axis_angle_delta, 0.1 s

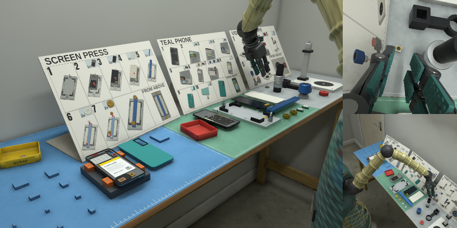R 449 -898 947, -28 -46 -84, -85 52 0, 26. Base. Camera 250 504 1262, 40 -84 -37, -90 -43 0

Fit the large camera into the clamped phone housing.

position: -1.1 -2.7 -1.5; rotation: 0.34 -0.29 -0.90 2.9
